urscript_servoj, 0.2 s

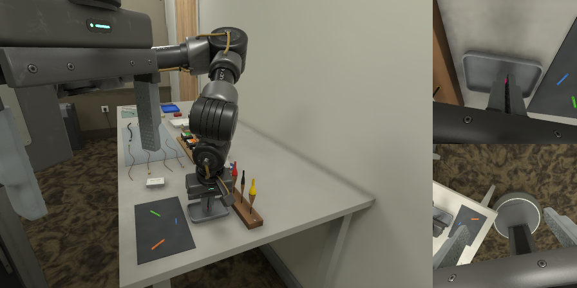R joints 150 -9 -132 96 -29 53 -157, 457 21 1094, 0 0 -100, 0 -100 0, 110. L joints 101 38 -127 121 -74 1 121, 388 342 786, -18 21 -96, -75 -67 0, 3. Torso joints 652. Camera 622 -95 1187, -39 83 -39, 90 43 1
servoj([2.6115, -0.1610, -2.3013, 1.6724, -0.4980, 0.9315, -2.7404]) # right
rq_move(0) # right
servoj([1.7678, 0.6678, -2.2090, 2.1123, -1.2912, 0.0205, 2.1033]) # left
rq_move(248) # left
set_torso([0.652])

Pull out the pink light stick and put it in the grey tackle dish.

servoj([2.6125, -0.1606, -2.3012, 1.6719, -0.4981, 0.9331, -2.7408]) # right
servoj([1.7751, 0.6590, -2.2291, 2.1132, -1.2738, 0.0190, 2.1073]) # left
rq_move(208) # left
